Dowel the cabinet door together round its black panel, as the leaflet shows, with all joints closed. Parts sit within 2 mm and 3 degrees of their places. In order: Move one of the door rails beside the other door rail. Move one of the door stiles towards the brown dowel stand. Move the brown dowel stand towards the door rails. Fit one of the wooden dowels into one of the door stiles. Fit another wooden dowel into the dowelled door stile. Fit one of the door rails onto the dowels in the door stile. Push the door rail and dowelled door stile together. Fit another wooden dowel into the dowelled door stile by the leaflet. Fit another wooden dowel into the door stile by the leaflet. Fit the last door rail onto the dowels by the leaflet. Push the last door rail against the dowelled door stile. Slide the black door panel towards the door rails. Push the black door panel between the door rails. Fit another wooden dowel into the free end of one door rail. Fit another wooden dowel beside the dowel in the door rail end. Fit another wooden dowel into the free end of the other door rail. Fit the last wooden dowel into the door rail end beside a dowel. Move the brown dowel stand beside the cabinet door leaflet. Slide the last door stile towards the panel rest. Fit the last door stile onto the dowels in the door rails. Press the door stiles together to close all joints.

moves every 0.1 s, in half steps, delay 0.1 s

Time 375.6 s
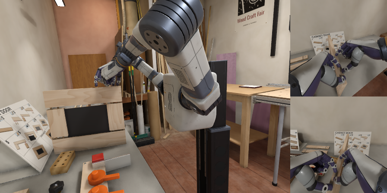C510 R446509434510579439401500484044t503511623i511595625m506543575r490540566l478540560e484484548 L457514432490579561599500517020t516480625i516432624m507457573r490459565l479460559e514478328

R432492493t511502501i504498501m500500499r500500499l501500500e477500480
R431504484t507496501i502491500m500500501r500500501e472502476
R431504484i501495499e472504473
R432504485i500492499e472504473
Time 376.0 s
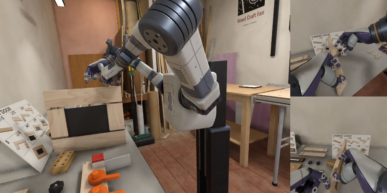C510 R433507433510579440401500484033t515517624i515587626m506543574r490540566l479539559e479485544 L457514432490579561599500517021t516480625i516431625m507457573r490459565l479460559e514478328

R431504487t500507499i500495500r500500499e471504471
R432504485t500499500i500499500r500499500e473504470
R433506483t500498500i500498500r500499500e472506469
R434506484r500500501e472508469
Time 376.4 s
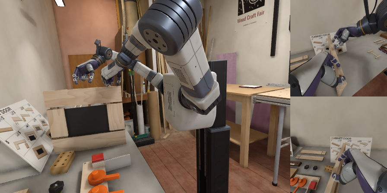C510 R419508430510579440401500484029t515518624i515580626m506543574r490540566l479539559e473486537 L457514432490579561599500517021t516480625i516431625m507457573r490459565l479460559e513478328

R431504484r500501500e472508466
R431504484e473510463
R427506482e469512458
R411506478e461518446
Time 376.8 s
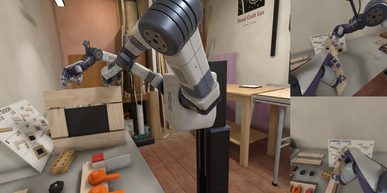C510 R406508427510579440401500484031t515515624i515579625m506543574r490540566l479540559e466488529 L457514432490579561599500517021t516480625i516431625m507457573r490459565l479460559e514478328

R401508475t500502500i500498500e459520436
R416512479t501510499i501490499m500500499r500500499l500500499e466520443
R442514486t500502500i500498500m500501500r499500500l500499500e479516461
R471518493t501512498i501488498m500500498r500500498l500500499
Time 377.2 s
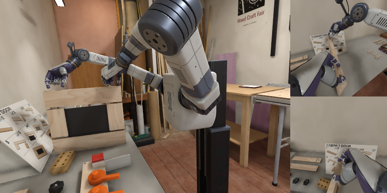C510 R389510423511579440401501483024t515520624i516573625m506543574r490540566l479540559e459492518 L457514432490579561599500517022t516481625i516431625m507457573r490459565l479460559e514478328

R487520499t499498500i499503500m500500501r500500501l500500501 L496506501
R496514501 L496500501t499502500i499493501m500500501r500500501
R498508501t499494501i499507501r500500501 L486492497t499504500i499491501
Rt500496501i499506501 L454484490t500504500i500492500
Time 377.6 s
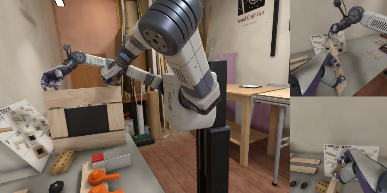C510 R387512422510579439401500484022t515521624i516571624m506544574r490540566l479539560e459493518 L457513432490579561599500517025t515481625i515427626m507457573r490459565l479460559e513478328

Ri499506501 L426480483t500503500i500496500e479510505
Rt500497500i499506501 L420486482e477510506
Rt499498500i498507501 L431494484e480510506
L439496485e479512505
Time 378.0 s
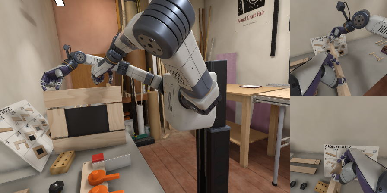C510 R387511422509579439401499484026t515517624i516573625m506544575r490540566l479539560e459492518 L443510429491579561599499516031t515485625i515421626m507457574r490459566l479460559e509480329

Rt499500500i498507501 L438496484e477512506
Rt500501500i499507501 L436496483e477512508
L434498484e478512510
L437498485e478512510
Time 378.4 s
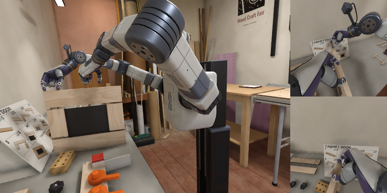C510 R387511422509579439401499484027t515517624i516575626m506544575r490540566l479539560e459493518 L430509426491579561599499516031t515485625i515421626m507457574r490459566l479460559e504482331

Rt500501500i498506500 L437498485e476512511
L437496485e475512512
L437496485e474512515
L438496484e474512515
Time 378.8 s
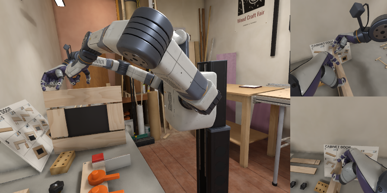C510 R387511422509579439401499484027t515518624i515576626m506544575r490540566l479539560e459492518 L419508423491579561599499516031t515485625i515421626m507457574r490459566l479460559e499485334

L431498484e470514520
Ri498505500 L409496479e458520531
L400502483t500497500i500502500e450522541
L414518498t501491499i501508499m500500499r500500499e456522539
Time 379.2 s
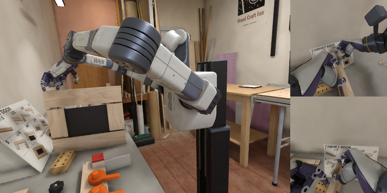C510 R387511422509579439401499484027t515518624i515576626m506544575r490540566l479539560e459492518 L401507419491579561599499516030t515485625i515421626m507457574r490459566l479460559e490489340

L444530514t500497500i500502500m500500501r500501500e468518531
Ri499505500 L471532515i500501500e482512517
R497514499 L488526508r500500501
R496524498 L494526502
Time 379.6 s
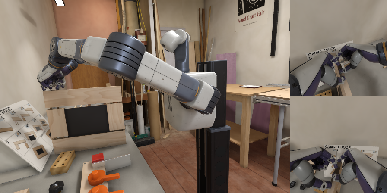C510 R387511423509579439401499484027t515518624i515576625m506544575r490540566l479539560e459492518 L394512422490579561599499516025t515481625i516425625m507457574r490460566l479460559e486491344

R493532497 L493528500
R491542497 L491538501
R488552496i498503500 L488546503t499501500i498500500
R485562496t498503500i499497500m500500499r500500499l500500499 L485554503
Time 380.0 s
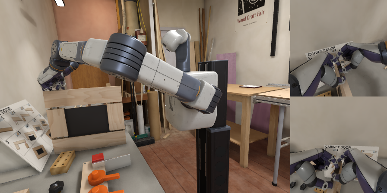C510 R387512423508578438401497484026t517520624i516578625m506544575r490540566l479539560e458494519 L394512421488578561599501517025t517480624i517424625m507457575r490460566l479460559e486493343

R484568494t498507499i500491499m500500497r500500497l500500497 L485560503t497502500
R483572492t497512498i500485498 L483564504t495503500
R484574491t497515497i500482497m500500497r500500497l501500497 L482568505i497501500
R483572490t496515497i499481496m500500497r500500497l501501498 Lt496499500i499505499m500500499r500500499
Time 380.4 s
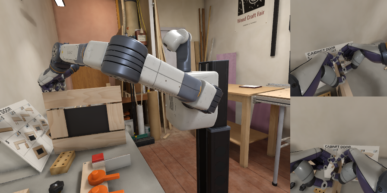C510 R387514423507577437401496484024t521522624i518578625m506544572r490540564l479539557e458496520 L394514421487577562599503517024t519479624i517422625m507457575r490460566l479460559e485494342

Rt495513498i499483497m500500497r500500497l501501498 Lt496494500i499510499m500500497r500500497l500500498
Rt494510499i498488498m500500497r500500497l500500498 Lt497488498i500516497
Rt494504500i498495500m500500497r500500497l500500498 Lt496484497i500521496m500500497r500500497l501500497
Rt494500501i498498501m500500497l500500498 L483560507t496486497i500519497m500500497r500500497
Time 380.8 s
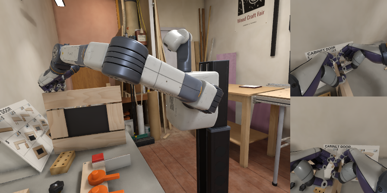C510 R387514423507577437401496484016t522526623i518570624m506544568r490540560l479540554e458496520 L394515421486577562598504517019t521474623i518423625m507457572r490460564l479460557e485494342

Rt493498501i497501501m500500497r500501498l500501498 Lt495497500i499514499m500500497r500500497l501499498
R485570488t493497501i497502501m500500499r500502500l500501500e496510491 L488562508t495503501i498508500m500500497r500500497l500500498e493512507
R485580488t493496501i497503501m500500502r500501501l500500501e497520492 L486572507t495505502i497505500m500500497r500500497l500500498e493520507
R485590488t493495501i497504501m500500503r500500503l500499503e494528492 L486582507t495507502i497504500m500500497r500499498l500500498e491530508
